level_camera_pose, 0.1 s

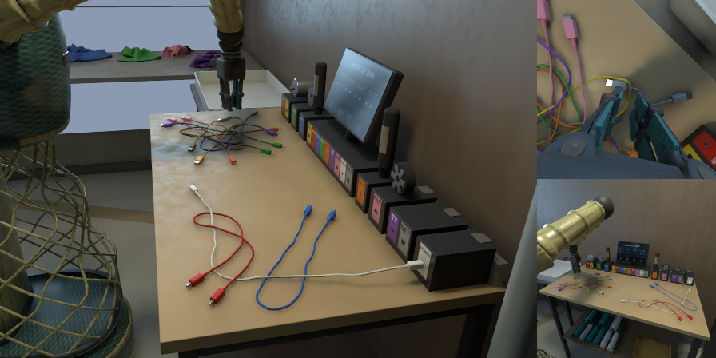R -111 459 1539, 0 100 0, 83 0 56, 23. Base. Camera 523, 1 43 90, 100 -2 0
R472615635500600500583500556023 B500500500

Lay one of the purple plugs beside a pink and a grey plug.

R479611627500600500580500559030
